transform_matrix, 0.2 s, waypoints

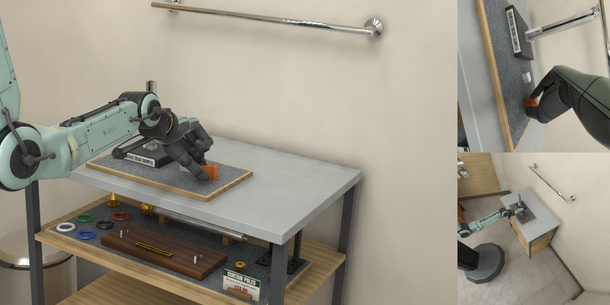R 653 238 38, 56 -25 -79, 58 80 15, 8, tips 19 37 148, 21 75 150, 7 53 90, -14 48 79. Camera -107 -873 551, 56 76 -33, 81 -58 5
matrix: -0.592 0.578 0.562 0.653 0.541 0.801 -0.255 0.238 -0.598 0.153 -0.787 0.038; gripper: 0.008; thumb: 0.019 0.037 0.148; index: 0.021 0.075 0.150; middle: 0.007 0.053 0.090; ring: -0.014 0.048 0.079

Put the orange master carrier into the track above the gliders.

matrix: -0.592 0.577 0.563 0.653 0.541 0.802 -0.253 0.239 -0.598 0.155 -0.787 0.035; middle: 0.008 0.052 0.089; ring: -0.014 0.049 0.079
